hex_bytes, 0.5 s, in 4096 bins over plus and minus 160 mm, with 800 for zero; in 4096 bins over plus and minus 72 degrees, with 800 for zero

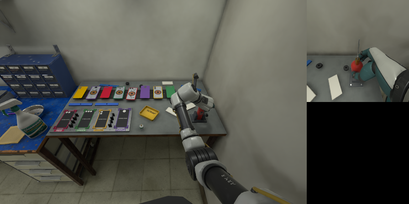R 299 548 562, 16 84 51, 95 1 -31, 34, tips 16 22 124, 24 70 125, 6 72 125, -10 41 63, -21 39 57. Base. Head -13 42. Camera 682, 0 69 73, 100 0 0

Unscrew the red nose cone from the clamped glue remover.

80B80F7FEAFC80734ECD27F37E880680080080080680A8048028067CC7F98077DC800800800800800
